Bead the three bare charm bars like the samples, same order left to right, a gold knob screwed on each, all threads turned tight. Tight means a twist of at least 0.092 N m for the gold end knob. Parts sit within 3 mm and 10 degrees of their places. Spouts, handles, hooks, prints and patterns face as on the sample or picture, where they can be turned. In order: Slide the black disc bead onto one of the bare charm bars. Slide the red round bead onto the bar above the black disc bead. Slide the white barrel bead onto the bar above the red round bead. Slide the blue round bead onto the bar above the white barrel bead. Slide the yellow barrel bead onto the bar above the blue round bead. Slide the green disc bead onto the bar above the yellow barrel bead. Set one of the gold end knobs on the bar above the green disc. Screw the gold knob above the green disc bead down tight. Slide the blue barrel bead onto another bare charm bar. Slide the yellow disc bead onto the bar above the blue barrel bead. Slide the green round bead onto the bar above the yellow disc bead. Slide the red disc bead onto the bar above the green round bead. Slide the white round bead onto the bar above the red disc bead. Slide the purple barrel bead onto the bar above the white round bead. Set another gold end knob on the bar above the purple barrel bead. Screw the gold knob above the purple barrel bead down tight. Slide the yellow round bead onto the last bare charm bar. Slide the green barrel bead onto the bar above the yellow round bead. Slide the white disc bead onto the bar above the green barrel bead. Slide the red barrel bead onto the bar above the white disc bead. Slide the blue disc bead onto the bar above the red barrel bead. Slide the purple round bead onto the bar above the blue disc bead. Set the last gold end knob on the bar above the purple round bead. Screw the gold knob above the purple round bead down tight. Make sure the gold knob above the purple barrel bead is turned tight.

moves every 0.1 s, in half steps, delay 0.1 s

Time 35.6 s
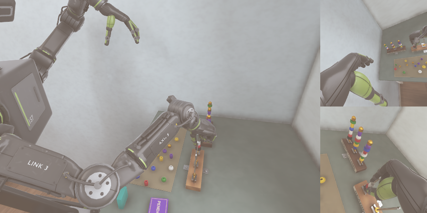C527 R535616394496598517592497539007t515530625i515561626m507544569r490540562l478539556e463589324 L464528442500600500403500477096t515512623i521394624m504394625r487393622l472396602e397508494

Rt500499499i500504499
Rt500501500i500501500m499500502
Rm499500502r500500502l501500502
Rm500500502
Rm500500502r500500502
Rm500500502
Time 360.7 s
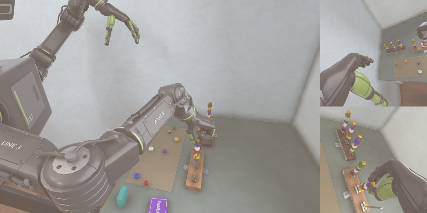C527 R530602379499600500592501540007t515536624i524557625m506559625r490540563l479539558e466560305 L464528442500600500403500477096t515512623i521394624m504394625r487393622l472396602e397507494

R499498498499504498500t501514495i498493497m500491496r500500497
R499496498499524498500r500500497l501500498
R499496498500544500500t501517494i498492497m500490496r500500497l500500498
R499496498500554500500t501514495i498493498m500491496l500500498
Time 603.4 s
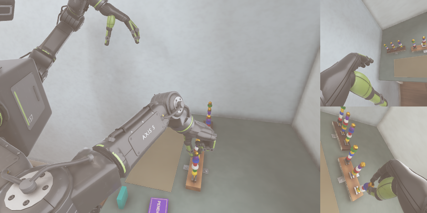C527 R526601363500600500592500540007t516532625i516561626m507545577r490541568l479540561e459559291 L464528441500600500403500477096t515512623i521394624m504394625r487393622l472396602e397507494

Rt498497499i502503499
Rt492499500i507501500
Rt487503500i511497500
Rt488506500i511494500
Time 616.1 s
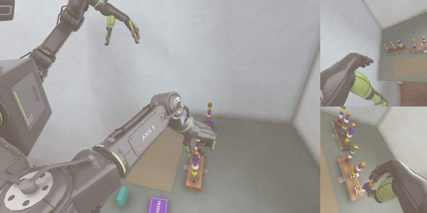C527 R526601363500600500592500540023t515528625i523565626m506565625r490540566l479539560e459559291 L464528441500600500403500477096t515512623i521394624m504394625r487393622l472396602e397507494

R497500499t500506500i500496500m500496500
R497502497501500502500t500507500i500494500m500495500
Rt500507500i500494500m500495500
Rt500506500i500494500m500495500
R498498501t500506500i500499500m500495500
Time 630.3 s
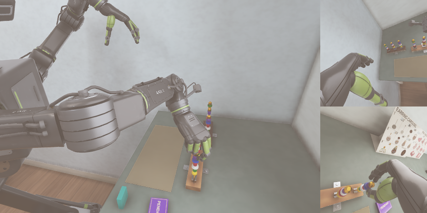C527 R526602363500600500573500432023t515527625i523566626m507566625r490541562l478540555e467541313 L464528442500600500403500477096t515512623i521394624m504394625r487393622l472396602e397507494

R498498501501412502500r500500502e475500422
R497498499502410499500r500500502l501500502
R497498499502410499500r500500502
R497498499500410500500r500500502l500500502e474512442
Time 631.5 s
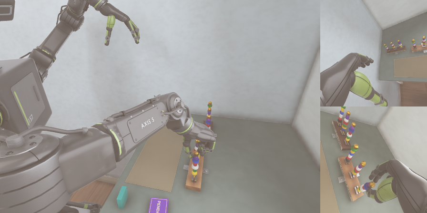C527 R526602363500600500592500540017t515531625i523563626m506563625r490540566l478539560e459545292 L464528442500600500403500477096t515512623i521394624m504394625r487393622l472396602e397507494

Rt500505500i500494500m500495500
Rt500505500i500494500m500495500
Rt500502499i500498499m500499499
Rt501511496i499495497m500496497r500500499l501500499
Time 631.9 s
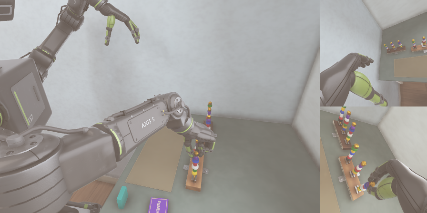C527 R526602363499600500592501540009t515535625i524557626m506559626r490540566l478539560e459544292 L464528442500600500403500477096t515512623i521394624m504394625r487393622l472396602e397507494

Rt502519492i498491496m499492495r500500497l501500497
Rt503524490i498488495m499488494
Rt502516494i498492497m500492497r500500497l501500497
Rt502515495r500500497l501500498
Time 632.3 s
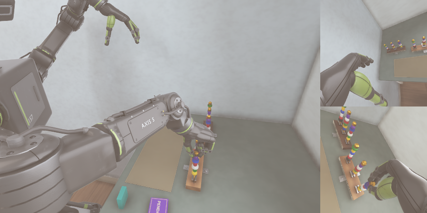C527 R525602363499600500592501540006t515537624i524557625m506559625r490540563l479540557e459545292 L464528441500600500403500477096t515512623i521394624m504394625r487393622l472396602e397507494

R498496501500504500500r500500497l500500498
R498496501500524500500r500500497l500500498
R498496501499544498500
R498496501499554498500r500501497l500501498e512486527
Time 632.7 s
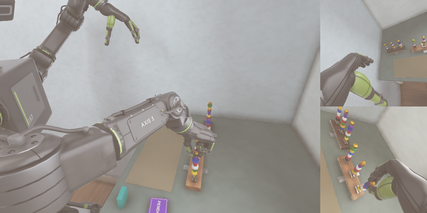C527 R526602363499600500596501529006t514537624i524557625m507559625r490540560l479540554e460544293 L464528441500600500403500477096t515512623i521394624m504394625r487393622l472396602e397507494

R497496499500552500500
R497496499500532500500
R499496498500512500500t506517494m499490496r500501499l500501498
hold
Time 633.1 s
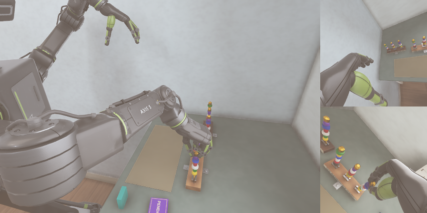C527 R526602363499600500600501500006t512537624i524556625m507559625r490541558l478541552e462542298 L464528442499600500403500477096t515512623i521394624m504394625r487393622l472396602e397507494

Rt506519493i498492497m499489495r500501499
R499496498500504500500t507522491i498490496m499488494r499501499
R499496498498516501500r499501499
R499496498498530501500r499501499
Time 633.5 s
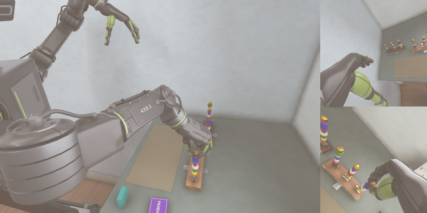C527 R526602363499600500600501497005t513537624i524556625m506559625r490542556l478541551e462542299 L464528442500600500403500477096t515512623i521394624m504394625r487393622l472396602e397507494

R499496498500532500500
R499496498500526500500
R499496496499514498500t510522491r500501500
R499496496
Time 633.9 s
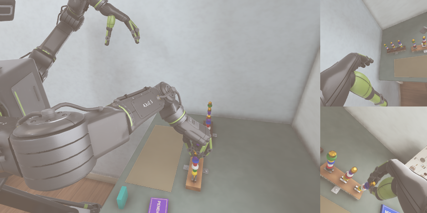C527 R526602364499600500597501477005t511537624i524555624m506559625r489542556l478541551e464542303 L464528442500600500403500477096t515512623i521394624m504394625r487393622l472396602e397507494

hold
hold
R497498499
Rt511522491m500487494
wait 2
R499496498500496500500t507514495i498494498m499492496
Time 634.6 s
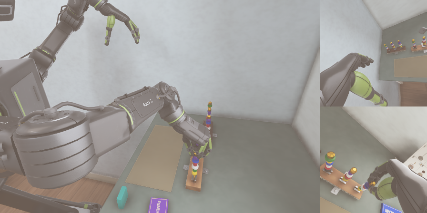C527 R525602364499600500597500476005t513537624i524555625m507560625r490543556l478541551e464542303 L464528442500600500403500477096t515512623i521394624m504394625r487393622l472396602e397507494

R499496496501492502500t501503499i500499499m499498499
R499496496501486502500t495498500i500502500m500501500
R499496496500478500500t495496500i500504500m500503500
R499496496500458500500t497493500i500508501m500507500r500499501l500499501
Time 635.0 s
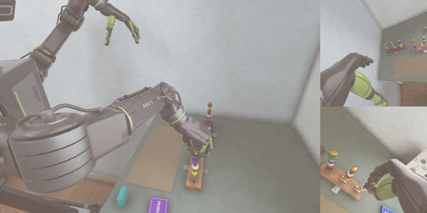C527 R526602364499600500599501487010t513534624i525557625m506561626r490543556l478541551e463543300 L464528442500600500403500477096t515512623i521394624m504394625r487393622l472396602e397507494

R497498497500440500500t500493500i500509501r500500503
R497498499502432499500t502495500i499507500m500502500r500499504l501498505
R498498501502434499500t502498500i499502500r500499503l501499504e484506470
R498498501502458499500t502500500r500497504
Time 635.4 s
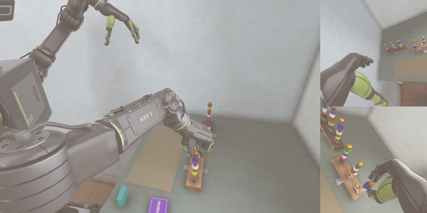C527 R526602363499600500594501533023t514528624i524566625m506566625r490542560l478539555e459545292 L464528441500600500403500477096t515512623i521394624m504394625r487393622l472396602e397507494

Rr500498504l500500502
hold
Rr500500502l500500502
Rr500500502
Rl501500502
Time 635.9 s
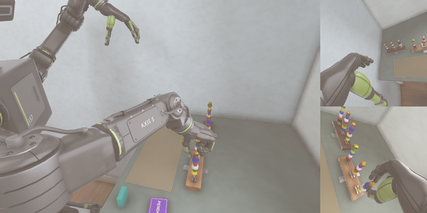C527 R526602363499600500592501539022t515528624i524565625m506565625r490540565l478539558e459545291 L464528442500600500403500477096t515512623i521394624m504394625r487393622l472396602e397507494

Rt500505500i500495500m501495500r500500502l501500502
R497498499
R497498499498500501500i500495500m500495500
Rt500504500i500495500m500494500
Rt500504500i500495500m500499500
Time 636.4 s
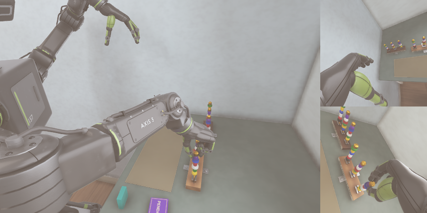C527 R526602363499600500592501539013t515533624i524560625m506561626r490540566l479539559e459545292 L464528441500600500403500477096t515512623i521394624m504394625r487393622l472396602e397507494

Rt500504500i500499500
Rt500503499i499497499m500496498
Rt501511496i499493497m499491496r500500498l500500498
Rt502516494i498490496m499488495r500500497
Rt502516494r500500497l501500497
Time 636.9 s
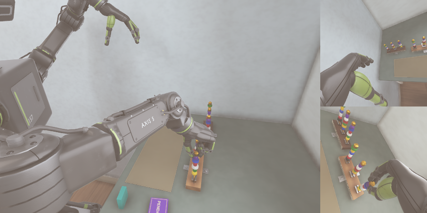C527 R526602363499600499592501539007t515536624i524558625m506558625r490540565l479539558e459545292 L464528441500600500403500477096t515512623i521394624m504394625r487393622l472396602e397507494

Rt501515495m500492497r500500497
Rr500500497l501501498
R498496501500512500500t501516494i498491497m500491496r500500497l500500498
R498496501500534500500t502518493i498489497m499490496r500500497l500500498
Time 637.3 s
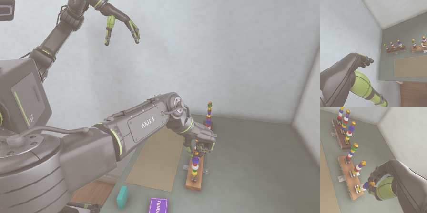C527 R526602363499600500593501536007t515536624i524558625m506558625r490540561l479540555e459544292 L464528441500600500403500477096t515512623i521394624m504394625r487393622l472396602e397507494

R496496501499550498500t501515494i498491497m499492496r500500497l500500498
R498496501499556498500i498492497r500501497l500501498
R499496498500544500500t503514495l500501498
R499496498500522500500t505515495r500501498l500501498
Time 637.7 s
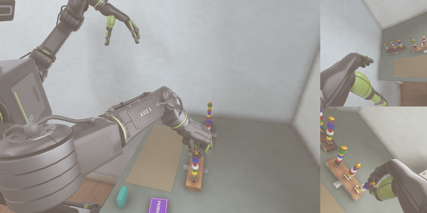C527 R526602363499600500600501501006t512536623i524556625m506558625r490540558l478541552e462543297 L464528442500600500403500477096t515512623i521394624m504394625r487393622l472396602e397507494

Rt506516494m500491496r500501499
Rt507519493i498492497m500490495r500501499l500501499
Rt507521492i498491496m500488495r500501499
R497496499500508500500t508522491i498490496r499501499
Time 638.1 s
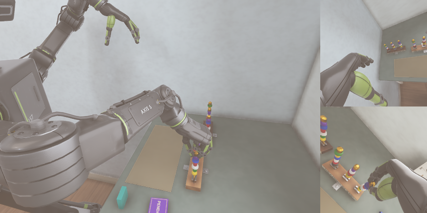C527 R526602363499600500600501498006t512536623i524556625m506558625r490541557l478542551e462543298 L464528442500600500403500477096t515512623i521394624m504394625r487393622l472396602e397507494

R499496498500522500500r499502499
R499496498500524500500m499488494e508490521
hold
R499496498500504500500
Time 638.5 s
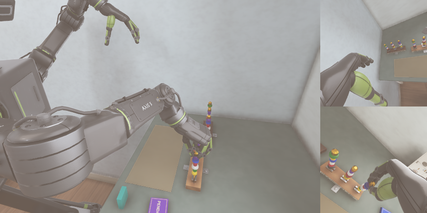C527 R526602363499600500599501486005t512536623i524555625m507558626r490543556l478542551e463542300 L464528442500600500403500477096t515512623i521394624m504394625r487393622l472396602e397507494

hold
hold
R497496499500514500500t509522491m498487494
R497496499500526500500
R497496499500520500500
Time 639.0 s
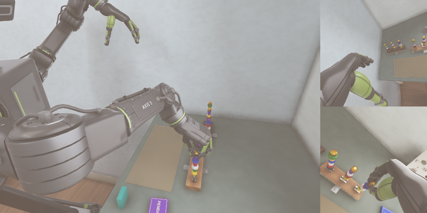C527 R526602363499600500598501479005t512537623i524555625m506558625r490543556l478542551e464542303 L464528442500600500403500477096t515512623i521394624m504394625r487393622l472396602e397507494

Rt510522491
hold
hold
R499496498498508501500
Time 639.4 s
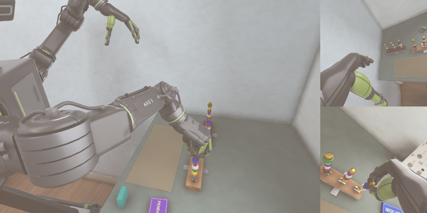C527 R526602363499600500596501473005t512537623i525555625m505557625r490543556l478542551e464542303 L464528442500600500403500477096t515512623i521394624m504394625r487393622l472396602e397507494

R500496500498514501500
R500496500500512500500t511522491i496490496
hold
hold
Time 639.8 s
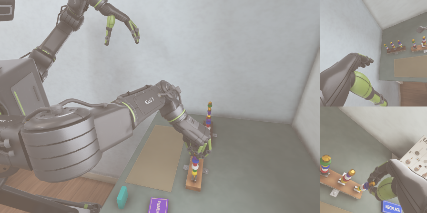C527 R526602363499600500594501466006t515536624i523556625m505556625r490543556l478542551e465542305 L464528442500600500403500477096t515512623i521394624m504394625r487393622l472396602e397507494

R497496499m500490495
R497496499500502500500
R498496501500516500500
R498496501500532500500
R498496501500538500500
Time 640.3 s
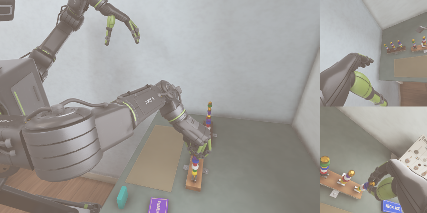C527 R526602363499600500591501459006t515536624i523557625m506557625r490543556l478542551e466542308 L464528442500600500403500477096t515512623i521394624m504394625r487393622l472396602e397507494

R498496501500536500500
R498496501500524500500
hold
Rt505523490i498488495m500491496
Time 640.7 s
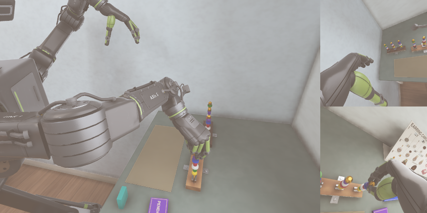C527 R526602363499600500581500441006t517536624i523557625m506556625r490543556l478542551e467543312 L464528442500600500403500477096t515512623i521394624m504394625r487393622l472396602e397507494

hold
R497496499500502500500
R500496500500516500500e503494518
R500496500500532500500
R500496500499542498500
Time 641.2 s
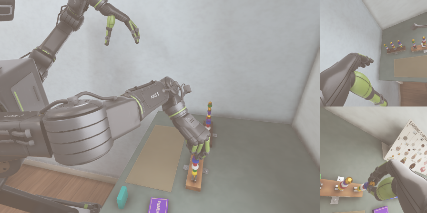C527 R526602363499600500576501435006t516536624i523556625m506556625r490543556l478542551e468542316 L464528442500600500403500477096t515512623i521394624m504394625r487393622l472396602e397507494

R499496498499542498500
R499496498500526500500
R499496498500510500500
hold
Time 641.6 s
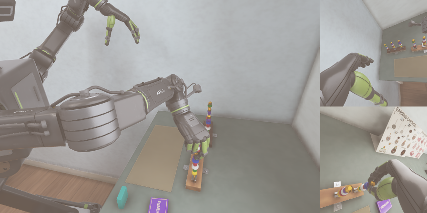C527 R526602364499600499559500419005t517537624i523555625m506558626r490543556l478542551e469543321 L464528442500600500403500477096t515512623i521394624m504394625r487393622l472396602e397507494

Rt501521491i498491496m500488494
R497494497500504500500
R497494497502514499500t499521491
R497494497502524499500
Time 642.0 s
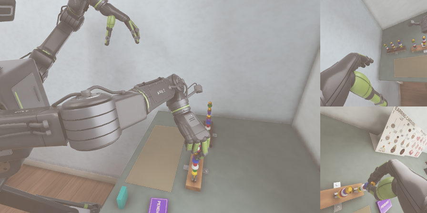C527 R526602364499600499556500417005t519537623i523555625m507558626r490543556l478542551e469544322 L464528442500600500403500477096t515512623i521394624m504394625r487393622l472396602e397507494

R497494497500518500500
hold
hold
R494494496500514500500
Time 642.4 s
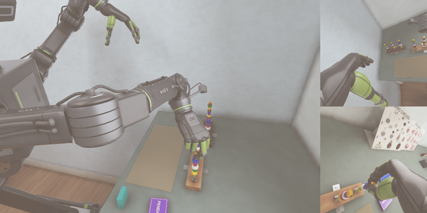C527 R526602364499600499548500412005t518537623i523555624m507559626r490543556l478542551e470544324 L464528442499600500403500477096t515512623i521394624m504394625r487393622l472396602e397507494

R494494496500526500500t499521491i498492497m499487493
R494494496500520500500
hold
hold
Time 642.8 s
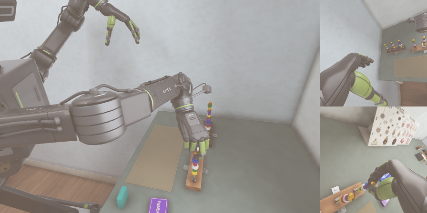C527 R526602364499600499537500407005t516537623i523554624m507559626r490543556l478542551e470545327 L464528442499600500403499477096t515512623i521394624m504394625r487393622l472396602e397507494

R497496497
R497496497500500500500
Ri499494497m498485493
hold
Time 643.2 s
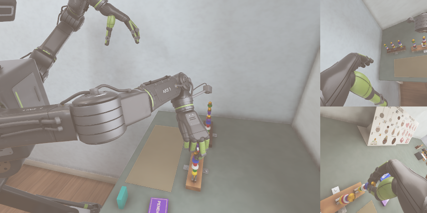C527 R526602364499600499537500407005t516537623i523554624m507559626r490543556l478542551e470545328 L464528442500600500403500477096t515512623i521394624m504394625r487393622l472396602e397507494

Rt500518493i499495498m498487494
R494496496500498500500t500508498i499498500m500495498
R493494494500494500500t500499500i499501500m501501500
R493496494501486502500t500497500i500502500m501503500
R494496496501478502500t500496500i500504500m501505500
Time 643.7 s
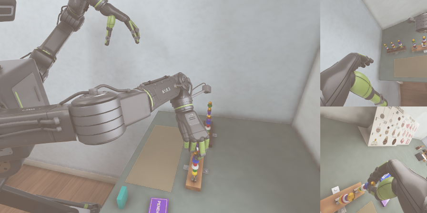C527 R526602364500600499540499408009t516535624i524556625m507560626r490543556l478542551e470545326 L464528442500600500403500477096t515512623i521394624m504394625r487393622l472396602e397507494

R497496497501452502500t499494500i500507500m500506500r500498504l500499503
R497498499500422500500t499494500i500508500m500504500r500499503
R497500499500406500500t499497500m499501499r500498507l501498506e481488415
R497500499501402502500i500502500l501499503
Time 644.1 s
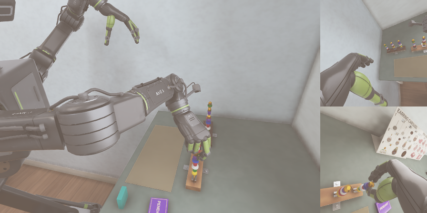C527 R526602363499600499575500434022t516528624i524564625m507566626r490542559l478541554e467543312 L463528442500600500403500477096t515512623i521394624m504394625r487393622l472396602e397507494

R497500499501402502500r500500504l500500503
R497500499503402501500r500500502l500500502e470508421
R497500499503402501500r500500502
R498498501503406501500
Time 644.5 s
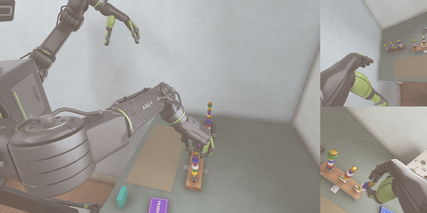C527 R526602363499600499600501502022t515528624i524565625m506565625r490541564l478540558e461544296 L464528441500600500403500477096t515512623i521394624m504394625r487393622l472396602e397507494

R498498501502434499500r500500502l501500501
R500496500
hold
R498498501500500500500l500499501
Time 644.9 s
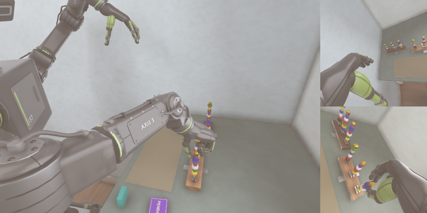C527 R526602363500600499592501540022t515528624i524565625m506565625r490541566l479540559e459546291 L464528441500600500403500477096t515512623i521394624m504394625r487393622l472396602e397507494

hold
Rt500501500i500499500m500498500
Rt500504500i500496500m500496500
R496498500501500502500m500496500
Rt500504500i500496500m500496500
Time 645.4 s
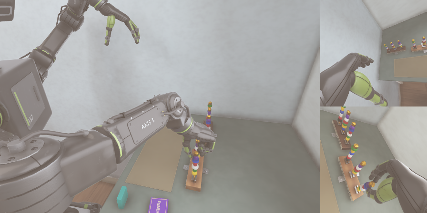C527 R526602363499600499592501540018t515530624i524563625m506563625r490541566l478539560e459546291 L464528441500600500403500477096t515512623i521394624m504394625r487393622l472396602e397507494

Rt500503500i500496500m500496500
Rt500503500i500496500m500495500
R498498501t500503500i500496500m500501500
Rt500503500i500501500
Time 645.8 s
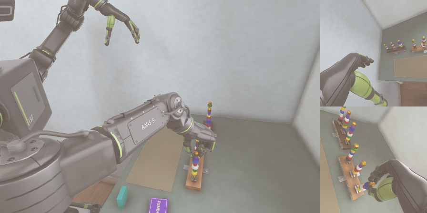C527 R526602363499600500592501540011t515534624i524558626m506560626r490541566l478539560e459546291 L464528442500600500403500477096t515512623i521394624m504394625r487393622l472396602e397507494

Rt500505498i499498499m500496498r500500499l501500499
Rt501513496i498493498m500491497r500500497l501500497
Rt501512496i499492498
Rt501513495i499492497m499491497r500500497l501500497
Rt501514495r500500497l501501497
R497498499500516500500
R497496499500540500500r500500497l500500498
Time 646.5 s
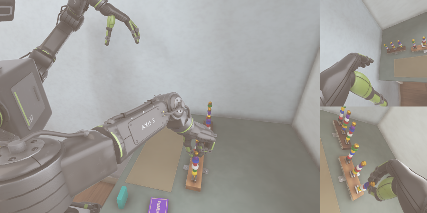C527 R526602363499600500592501539007t516536624i524557625m506558625r490540562l479540555e459546292 L464528442500600500403500477096t515512623i521394624m504394625r487393622l472396602e397507494

R498496501499552498500m500494497l500500498e512484525
R498496501499554498500r500501497l500500498
R498494501500540500500
R500496500500518500500r500501498l500501498
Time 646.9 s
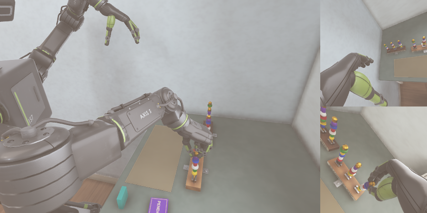C527 R526602363499600500600501503006t514536623i524557625m506558625r490541559l479540553e462544297 L464528442500600500403500477096t515512623i521394624m504394625r487393622l472396602e397507494

Rt504514495r500501498
Rt505517494i498493498m500492496l500501499
Rt506520492i498491497m500490495r500501499l500501499
R497496499500512500500r500501499
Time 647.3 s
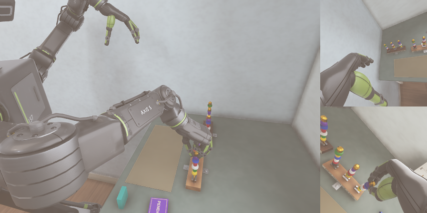C527 R526602363499600500600501499006t513536623i524556625m506558625r490542557l478541551e462544298 L464528442500600500403500477096t515512623i521394624m504394625r487393622l472396602e397507494

R497496499500526500500t506521491
R498496501500524500500i497491496
R498496501500512500500t507520492
hold
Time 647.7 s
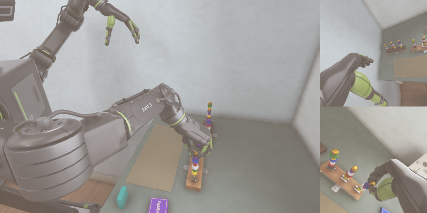C527 R526602363499600500599501485005t512537623i524556624m507558625r490543556l478542551e463544300 L464528442500600500403500477096t515512623i521394624m504394625r487393622l472396602e397507494

hold
R497496499500514500500
R497496499500526500500
R497496499500520500500t509521492m499488495
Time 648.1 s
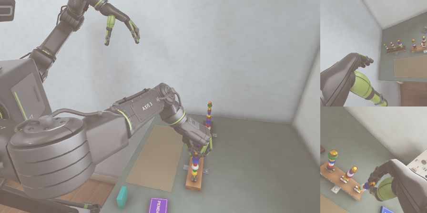C527 R526602363499600500598501478006t512536623i524556624m507558625r490543556l478542551e464544302 L464528442500600500403500477096t515512623i521394624m504394625r487393622l472396602e397507494

hold
hold
R499496498500508500500
R499496498498514501500t511521492m499487494
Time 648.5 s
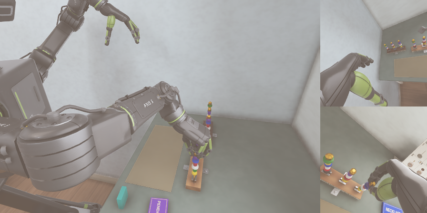C527 R526602364499600500596501472006t512537623i524556624m507559625r490543556l478542551e465544304 L464528442500600500403500477096t515512623i521394624m504394625r487393622l472396602e397507494

R499496498498512501500e502490512
hold
hold
R497496499500508500500
